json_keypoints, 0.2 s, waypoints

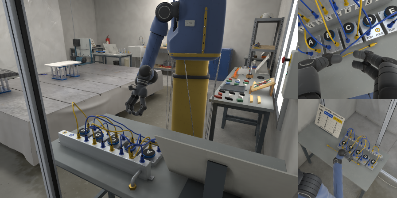R 657 -354 145, 45 -18 -88, -65 -74 -18, 25, tips 0 -24 159, 15 23 160, -15 23 160. Base. Camera 1641 -109 605, -93 -15 -34, -16 99 0
{"arm": {"points": [603.6, -332.4, 249.5, 671.9, -337.5, 148.5, 642.9, -370.7, 140.6], "thumb": [0.0, -24.2, 158.8], "index": [15.2, 23.1, 160.0], "middle": [-15.2, 23.0, 159.9]}, "base": [0.0, 0.0, 0.000]}

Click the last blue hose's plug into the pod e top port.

{"arm": {"points": [663.1, -268.1, 258.4, 710.2, -276.6, 146.1, 673.5, -302.2, 141.7], "thumb": [0.0, -24.8, 158.4], "index": [15.2, 23.2, 159.7], "middle": [-15.2, 23.7, 159.8]}, "base": [0.3, 0.3, -0.001]}
